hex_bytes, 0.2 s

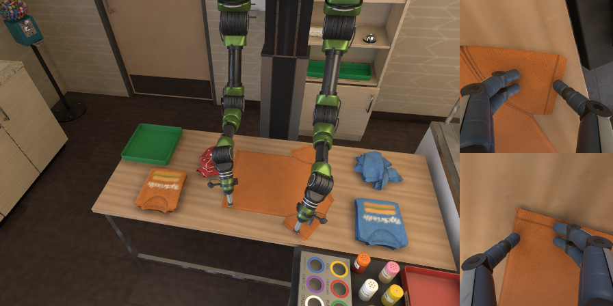R -72 1166 807, 0 100 0, -17 0 99, 48, tips 0 -33 145, 12 32 147, -12 32 147. L 238 1165 654, 0 100 0, -68 0 -74, 48, tips 0 33 145, 12 -32 147, -12 -32 147. Base. Camera 1190, -4 73 68, 100 6 0

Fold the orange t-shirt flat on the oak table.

8008008008008008009EA8008008008008008008008008008008058048008008009E4800800800800800800800800800800800800
